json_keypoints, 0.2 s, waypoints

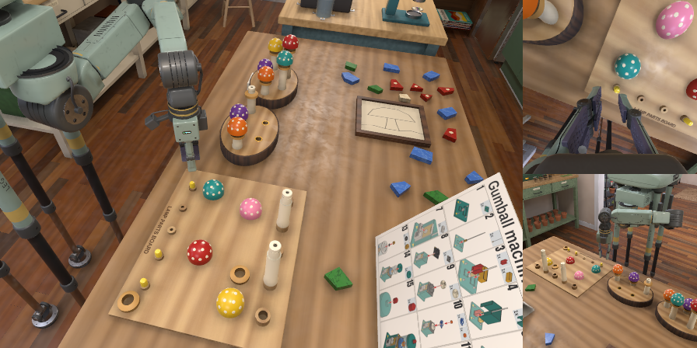R 518 13 99, 0 1 -100, 37 -93 -1, 28. Base. Camera 759 -581 689, -7 70 -71, 99 15 5
{"arm": {"points": [517.9, 11.8, 219.0, 509.2, 35.3, 99.3, 526.8, -9.2, 98.8]}, "base": [0.0, 0.0, 0.000]}

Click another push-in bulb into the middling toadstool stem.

{"arm": {"points": [518.3, -3.6, 192.0, 509.6, 19.1, 72.1, 527.2, -25.4, 72.0]}, "base": [0.1, 0.0, 0.000]}
